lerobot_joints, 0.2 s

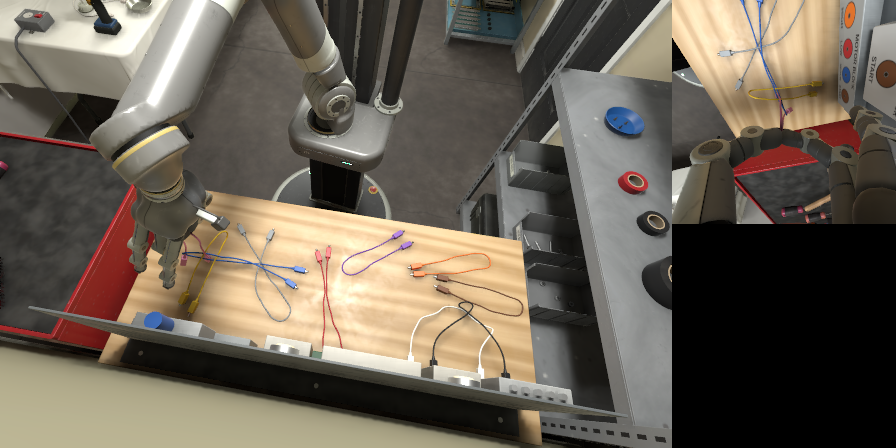R joints 48 17 49 92 -51 91 -14, 572 -129 1071, 2 -18 -98, 99 -14 5, 0, tips 0 -13 159, 30 94 177, 0 4 161, -30 94 177. Torso joints 645. Base. Camera 760 216 1666, -45 -11 -89, -30 95 3
{"j1.pos": 48.4, "j2.pos": 17.0, "j3.pos": 48.5, "j4.pos": 91.7, "j5.pos": -50.6, "j6.pos": 91.4, "j7.pos": -14.4, "grip.pos": 0, "thumb_x.pos": 0.0, "thumb_y.pos": -13.1, "thumb_z.pos": 158.6, "index_x.pos": 30.3, "index_y.pos": 94.5, "index_z.pos": 176.6, "middle_x.pos": 0.0, "middle_y.pos": 4.4, "middle_z.pos": 161.2, "ring_x.pos": -30.3, "ring_y.pos": 94.0, "ring_z.pos": 176.8, "t1.pos": 644.7, "forward.pos": 0.0, "left.pos": 0.0, "turn_left.pos": 0.0}

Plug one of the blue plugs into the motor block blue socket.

{"j1.pos": 47.3, "j2.pos": 17.0, "j3.pos": 47.9, "j4.pos": 90.9, "j5.pos": -51.0, "j6.pos": 93.0, "j7.pos": -11.5, "grip.pos": 0, "thumb_x.pos": 0.0, "thumb_y.pos": 9.8, "thumb_z.pos": 141.6, "index_x.pos": 30.3, "index_y.pos": 94.4, "index_z.pos": 176.7, "middle_x.pos": 0.0, "middle_y.pos": -29.6, "middle_z.pos": 130.2, "ring_x.pos": -30.3, "ring_y.pos": 94.1, "ring_z.pos": 176.8, "t1.pos": 644.7, "forward.pos": -0.1, "left.pos": 0.0, "turn_left.pos": 0.0}
